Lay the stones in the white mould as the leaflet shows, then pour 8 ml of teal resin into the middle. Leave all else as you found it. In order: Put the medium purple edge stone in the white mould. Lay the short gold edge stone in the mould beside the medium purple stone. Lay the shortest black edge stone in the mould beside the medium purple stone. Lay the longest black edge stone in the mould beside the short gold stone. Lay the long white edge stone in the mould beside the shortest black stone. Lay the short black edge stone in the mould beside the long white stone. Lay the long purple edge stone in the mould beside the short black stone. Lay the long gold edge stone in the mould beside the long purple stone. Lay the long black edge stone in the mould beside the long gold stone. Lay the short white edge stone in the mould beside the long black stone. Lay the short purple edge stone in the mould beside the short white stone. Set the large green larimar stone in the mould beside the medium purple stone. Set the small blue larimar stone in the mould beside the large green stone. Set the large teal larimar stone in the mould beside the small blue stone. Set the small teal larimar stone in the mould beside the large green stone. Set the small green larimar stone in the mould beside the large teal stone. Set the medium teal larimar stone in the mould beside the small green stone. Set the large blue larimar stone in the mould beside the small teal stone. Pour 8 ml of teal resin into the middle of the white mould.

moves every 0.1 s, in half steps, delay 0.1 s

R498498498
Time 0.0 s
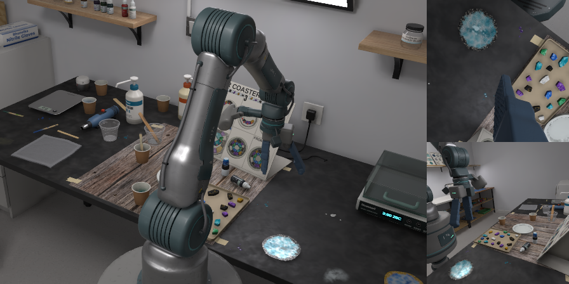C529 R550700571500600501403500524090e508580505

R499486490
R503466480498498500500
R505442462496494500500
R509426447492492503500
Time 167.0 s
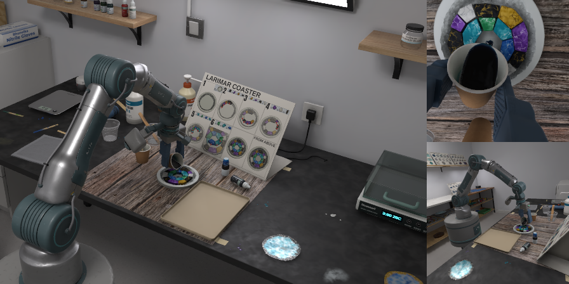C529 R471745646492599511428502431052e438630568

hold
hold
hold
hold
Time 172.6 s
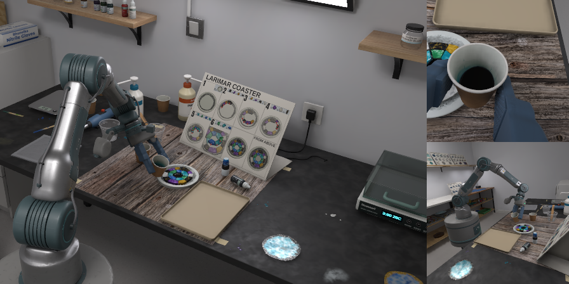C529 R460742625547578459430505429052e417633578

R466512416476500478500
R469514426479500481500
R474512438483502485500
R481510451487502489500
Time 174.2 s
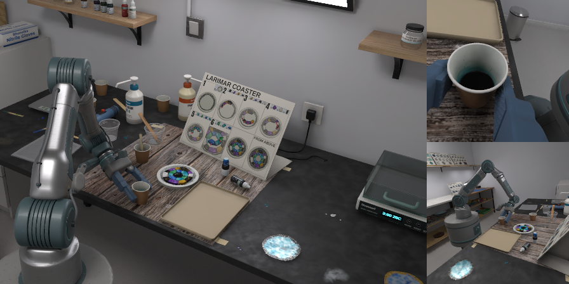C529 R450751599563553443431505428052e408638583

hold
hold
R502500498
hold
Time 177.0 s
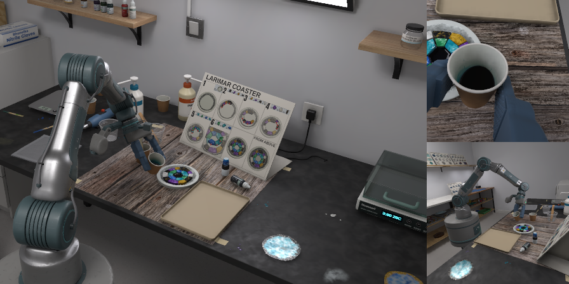C529 R457741631542583463429504430052e417633578

hold
hold
hold
hold
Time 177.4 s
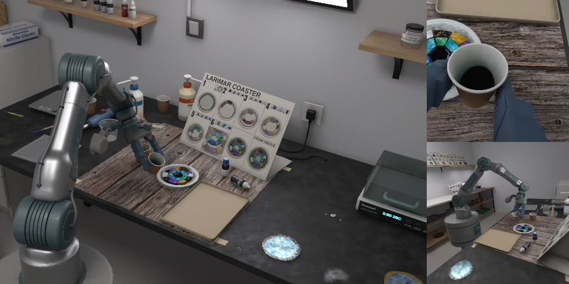C529 R457741631542583463429504429052e417633578

hold
hold
hold
hold
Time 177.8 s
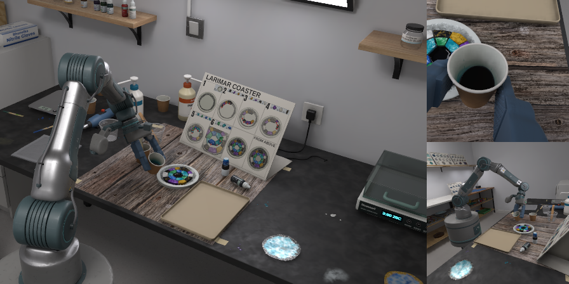C529 R457741631542583463429504429052e417633578

hold
R507492508504500502500
R515488519506500506500
R526490532511500511500
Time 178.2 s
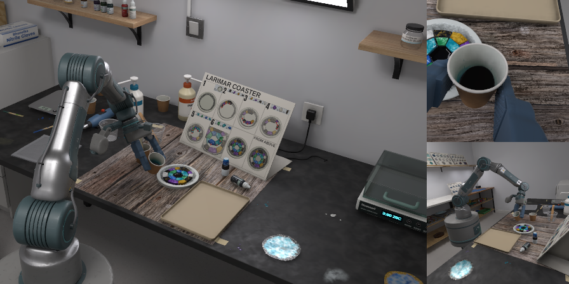C529 R458741632542583464429505429052e418633577

R535498542513500515500
R537504546515500515500
R535510544515500513500
R526514534513500511500
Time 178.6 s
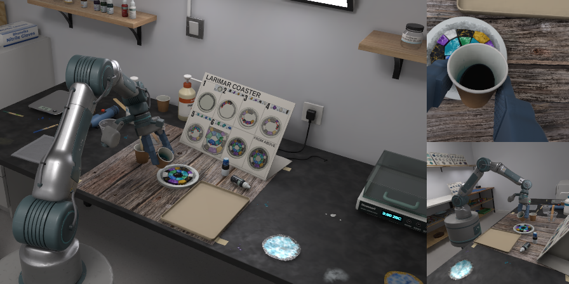C529 R464740640533590471429504430052e423635578

R518514525509500509500
R511510515506500506500
R507506508
R502502502
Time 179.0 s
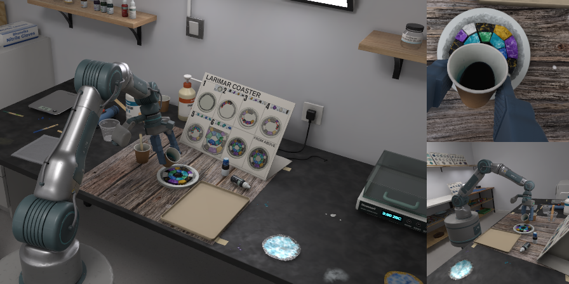C529 R469744647526594477428503430052e428639580

hold
R498498498502500500500
hold
hold
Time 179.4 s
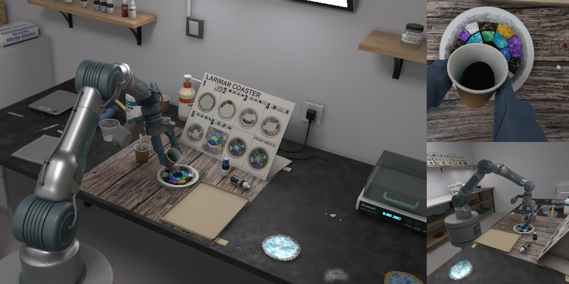C529 R469744647526594478429504430052e428639581

R502496498506500506500
R502496496513500513500
R504496494520500523500
R504498494526500528500
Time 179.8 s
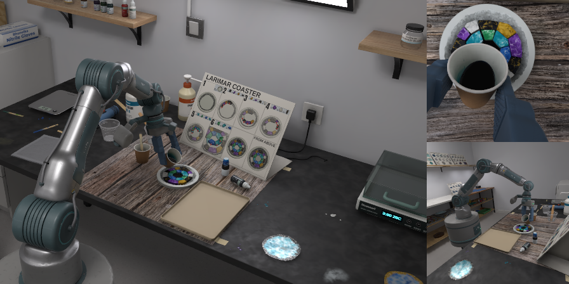C529 R470744647522596483428504430052e429637578

R504500494528500528500
R500500496528500528500
R498500498524500526500
R500498498519500521500
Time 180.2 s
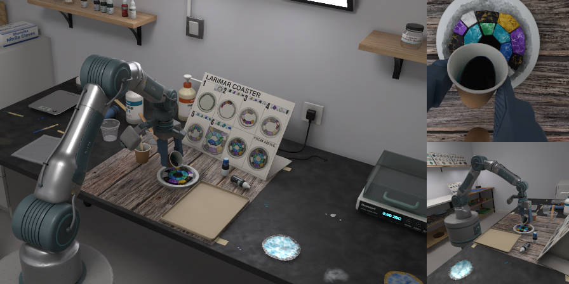C529 R470745646502600502428503431052e435632570

R500498500515502513500
R498498498511502509500
R498498498506500506500
R500498498504500504500
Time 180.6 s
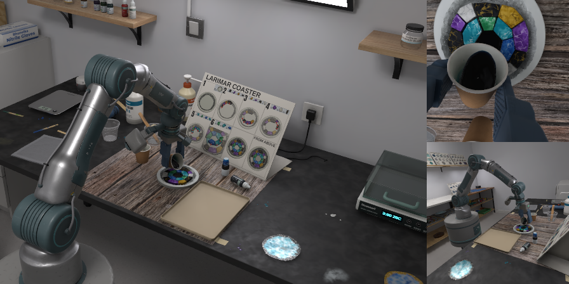C529 R471745646490599514427502431052e439630567

R498498498502500504500
hold
hold
hold
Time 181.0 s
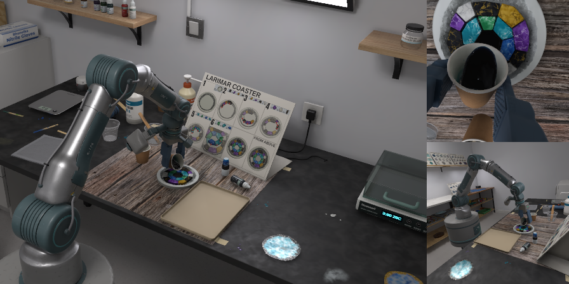C529 R471745646488598515427502431052e439630566

hold
hold
hold
hold
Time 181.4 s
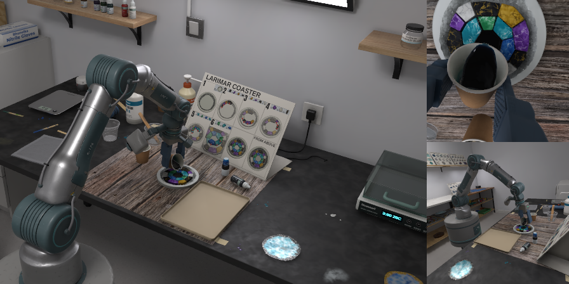C529 R471745646488598515427502431052e439630566

hold
hold
R498496498496500496500
R498496500491500491500
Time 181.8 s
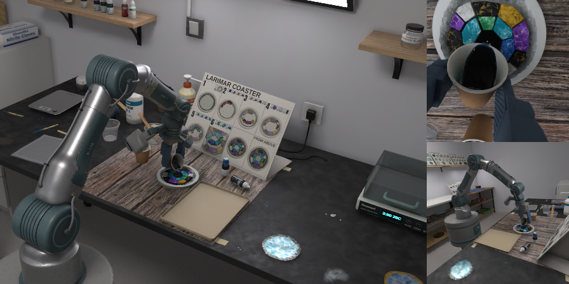C529 R471745646488598515427502431052e439630566

R498496500485500483500
R498494500480500477500
R498494500476500476500
R498494500474498474500
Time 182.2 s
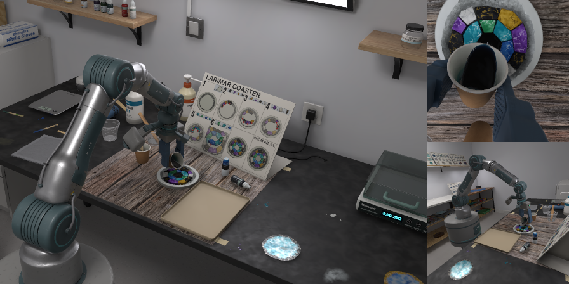C529 R471745646498600505428502431052e436631569

R496496500474498472500
R494496502476500474500
R494496502478500475500
R496496502483500481500
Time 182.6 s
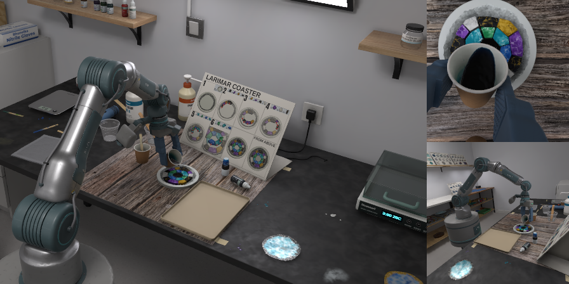C529 R470744647518597486428503430052e431636577

R498496500489500489500
hold
hold
hold
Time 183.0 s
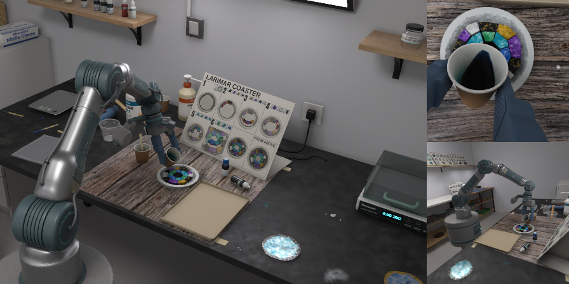C529 R470744647527594478428504430052e428639581

hold
R498498498
R498500496
hold
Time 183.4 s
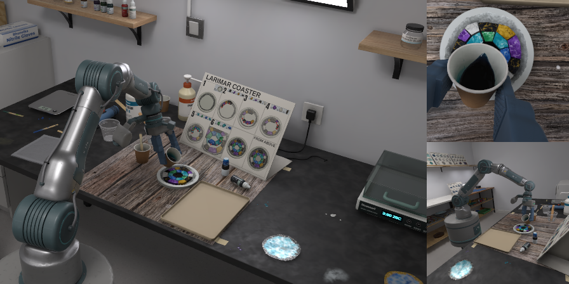C529 R470744647526594478429504430052e428639581

hold
hold
hold
hold
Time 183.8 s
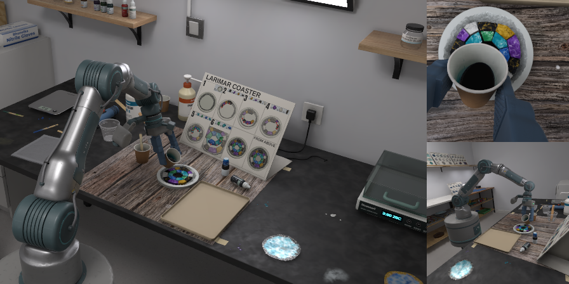C529 R469744647526594478429504430052e428639581

hold
hold
hold
R498488498
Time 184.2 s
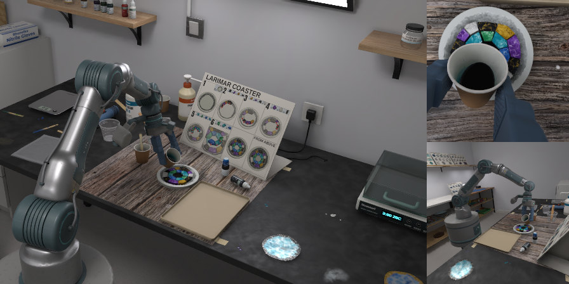C529 R469744647526594478429504430052e428639581

R498482496
R493482486498500496500
R488488473493500492500
R481492457487500487500
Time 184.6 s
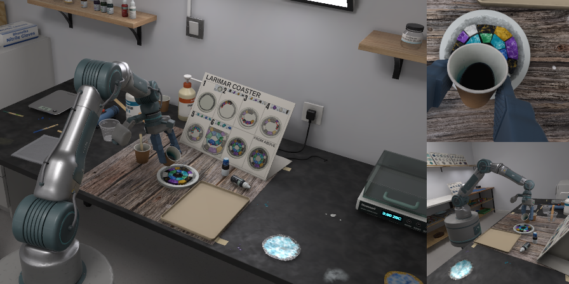C529 R469742646527593477428504430052e427638580

R476494441483500483500
R471496428481500479500
R466498418478500477500
R466504414476500476500
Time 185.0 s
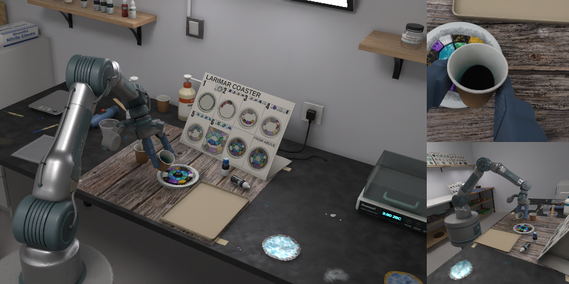C529 R464741634538586467429505430052e422634577

R466506416474500476500
R466510416474500478500
R466512416476500478500
R469514424479500479500
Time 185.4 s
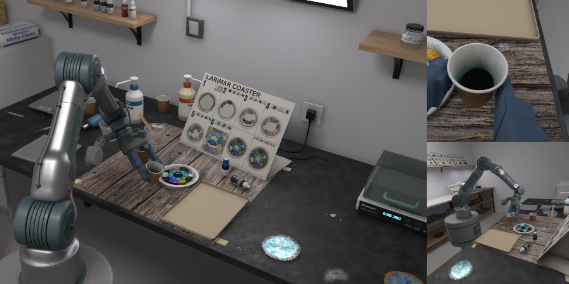C529 R457743616553571454430505429052e414632577

R474512438481502481500
R481512453485502487500
R488510465489500491500
R492506476494500494500
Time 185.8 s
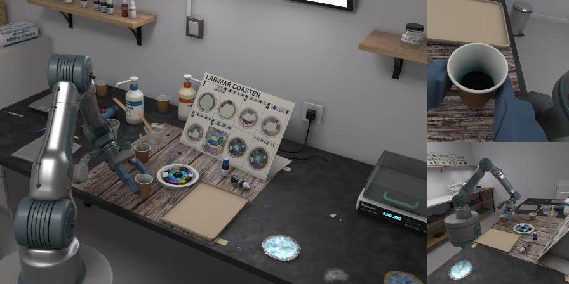C529 R451747603561556445431505428052e409635580

R495504486
R497508492
R500512496
R500512498
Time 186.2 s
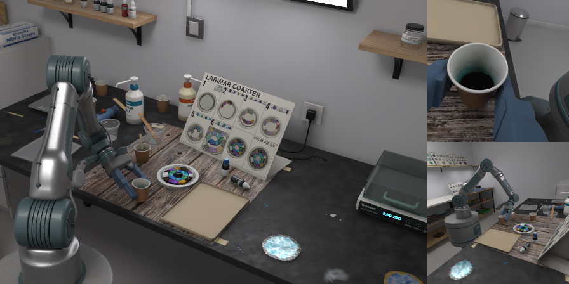C529 R450748599563553443431505428052e407636581

R500510500
R500506498
R500504498
hold
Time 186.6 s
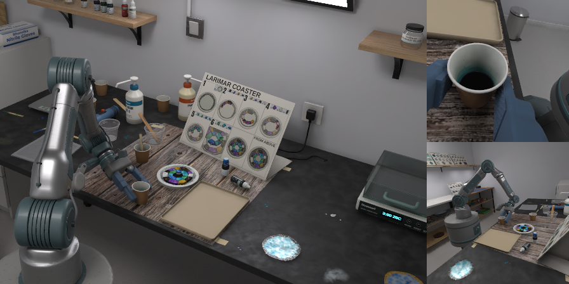C529 R450751599563553443431505428052e407638583

hold
hold
hold
hold
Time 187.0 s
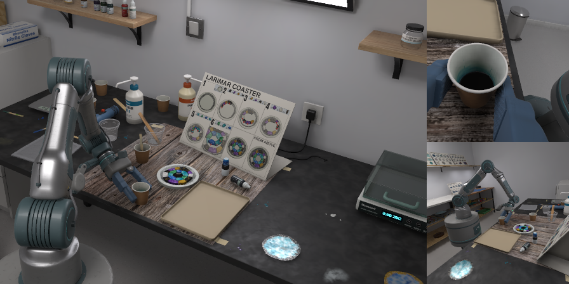C529 R450752599563553443431505428052e407638583

R502496500
hold
R502498498
hold
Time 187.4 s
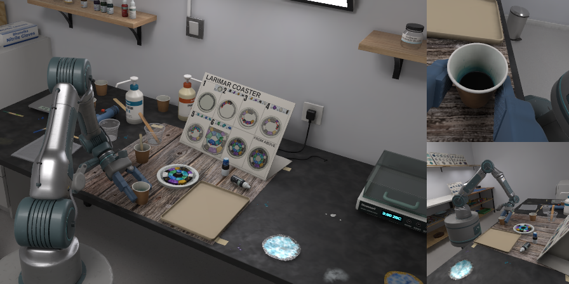C529 R450751599563553443431505428052e408638583

hold
R500498496500500500528
R498498496
R496498494
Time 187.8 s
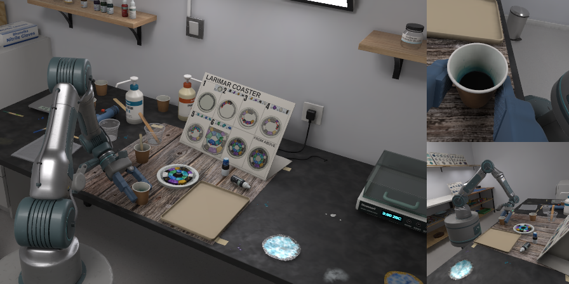C529 R450751599563553443431504428053e408638583

R496498494
R493496492
R488494495
R480486503
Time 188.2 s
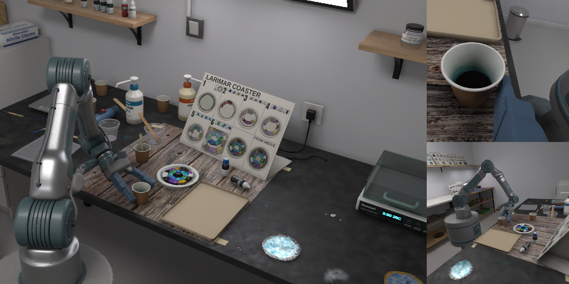C529 R449751598563553443431505428080e407638583

R475476512
R469462520
R468452524
R468438526
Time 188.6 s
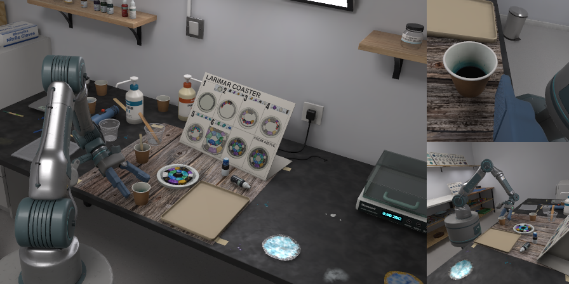C529 R443747601563553443431504428080e404636581

R468426528
R474416524
R479414517
R485426513
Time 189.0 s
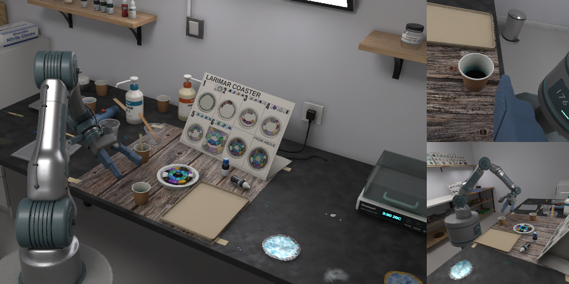C529 R436731607563554443431504428080e401631576

R491440509
R494458504
R496472502
hold
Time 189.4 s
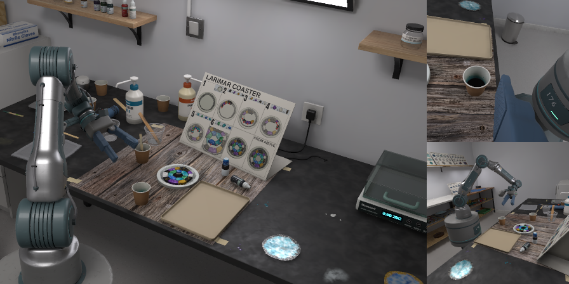C529 R433718610563554443431504428080e400626571

R502496498500500498500
R502498498
hold
hold
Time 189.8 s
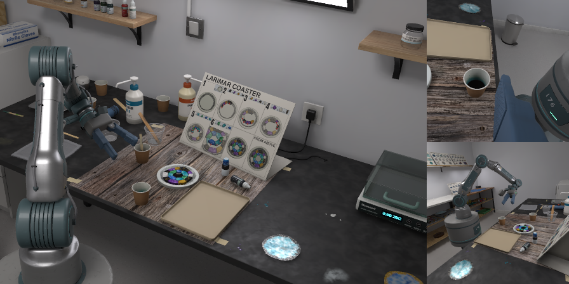C529 R433717610563553443431505428080e400626570

hold
hold
hold
hold
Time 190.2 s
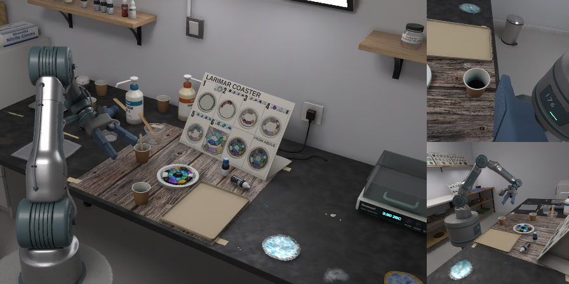C529 R433717610563553443431505428080e399626570

hold
hold
hold
hold
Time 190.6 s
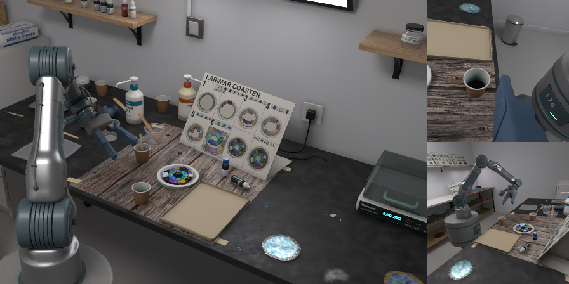C529 R433717610563553443431505428080e399626570

hold
hold
hold
hold
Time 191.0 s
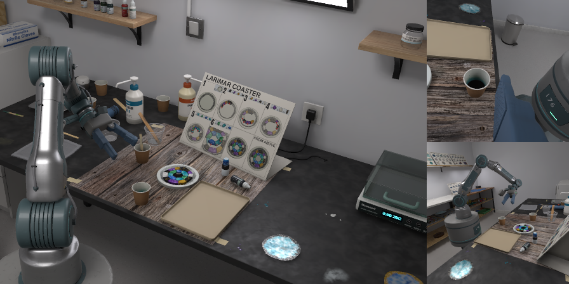C529 R433717610563553443431505428080e399626570

done
